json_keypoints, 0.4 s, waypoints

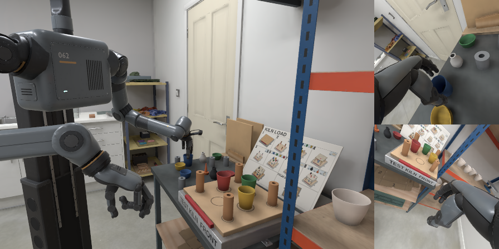R 445 -170 175, 0 0 -100, 83 56 0, 50, tips 17 13 124, 27 80 125, 6 80 125, -13 40 67. L 288 526 72, 1 0 -100, 34 -94 0, 68, tips 17 -5 124, 27 -89 125, 6 -89 125, -13 -40 66. Base. Camera 783 -541 498, -42 88 -21, 90 43 0
{"right": {"points": [445.3, -169.3, 295.1, 416.0, -189.4, 175.2, 473.7, -149.9, 174.9], "thumb": [17.1, 13.3, 123.9], "index": [26.5, 79.5, 124.9], "middle": [5.6, 80.1, 124.7], "ring": [-13.1, 40.1, 67.1]}, "left": {"points": [286.8, 525.2, 192.3, 302.9, 484.2, 72.3, 272.8, 566.9, 72.3], "thumb": [16.6, -4.7, 123.5], "index": [27.4, -89.0, 124.8], "middle": [5.6, -89.5, 124.9], "ring": [-13.1, -40.2, 66.3]}, "base": [0.0, 0.0, 0.000]}

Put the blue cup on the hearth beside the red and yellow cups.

{"right": {"points": [445.5, -169.4, 294.9, 416.3, -189.4, 175.1, 473.8, -150.0, 174.8], "thumb": [17.2, 13.6, 123.9], "index": [26.4, 79.7, 124.9], "middle": [5.6, 80.0, 124.7], "ring": [-13.0, 40.1, 66.5]}, "left": {"points": [286.8, 525.2, 174.2, 301.2, 489.4, 54.3, 274.8, 561.8, 54.2], "thumb": [16.6, -10.9, 123.5], "index": [27.3, -83.0, 124.8], "middle": [5.6, -83.3, 124.9], "ring": [-13.2, -40.4, 66.2]}}
